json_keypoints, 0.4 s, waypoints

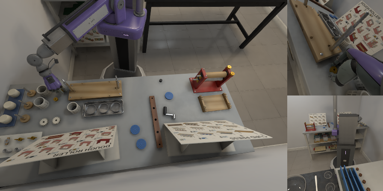R 592 -228 875, 0 0 -100, 70 72 0, 16, tips 15 30 122, 24 60 122, 6 63 123, -8 29 69, -16 30 60. Base. Camera 933 317 1705, -44 -1 -90, -16 98 7
{"arm": {"points": [591.9, -227.6, 995.4, 579.3, -240.9, 875.5, 604.5, -214.8, 875.4], "thumb": [15.1, 30.3, 121.8], "index": [24.0, 60.5, 122.5], "middle": [6.1, 62.8, 122.6], "ring": [-7.9, 28.7, 69.2], "little": [-16.2, 29.5, 59.9]}, "base": [0.0, 0.0, 0.000]}

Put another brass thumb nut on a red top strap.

{"arm": {"points": [596.1, -229.1, 1051.3, 588.8, -236.9, 931.3, 603.6, -221.6, 931.3], "thumb": [16.5, 46.4, 115.8], "index": [22.8, 53.7, 120.5], "middle": [6.0, 54.8, 118.6], "ring": [-7.9, 27.7, 65.2], "little": [-16.3, 30.5, 58.2]}, "base": [0.0, -0.2, 0.000]}
